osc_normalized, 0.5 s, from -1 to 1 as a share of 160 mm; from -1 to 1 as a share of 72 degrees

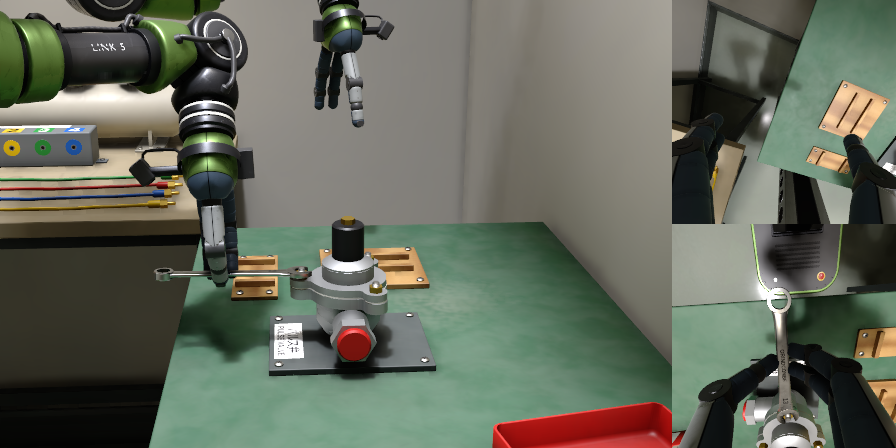R 296 -95 98, 5 0 -100, -3 100 0, 7, tips 0 -14 144, 12 11 146, -12 10 146. L 459 324 192, 0 -1 -100, 26 -97 1, 126, tips 0 75 145, 12 -73 147, -12 -74 147. Base. Camera 366 -1021 457, 6 95 -32, 100 -6 0

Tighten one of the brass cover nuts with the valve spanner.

[-0.079, -0.021, 0.014, 0.000, 0.000, 0.000, 1.00, 0.000, 0.000, 0.000, 0.000, 0.000, 0.000, 0.000, 0.000, 0.000, 0.000, 0.000, 0.000, 0.000, 0.000, 0.000, -1.00, 0.000, 0.000, 0.000, 0.000, 0.000, 0.000, 0.000, 0.000, 0.000, 0.000, 0.000, 0.000]
